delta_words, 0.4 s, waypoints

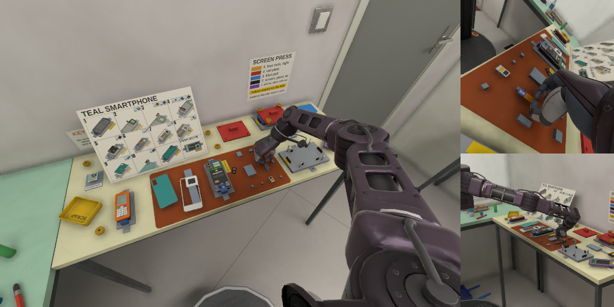R 123 573 457, 0 100 0, -93 0 -36, 0, tips 15 27 91, 16 43 91, 5 37 57, -8 35 51, -18 34 46. Base. Head -20 49. Camera 581, 0 75 66, 100 0 0

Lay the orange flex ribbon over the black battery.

R left 21 up 31 near 9 open 1t501504498i500497498m500500500r500500500l501500500 B500500500
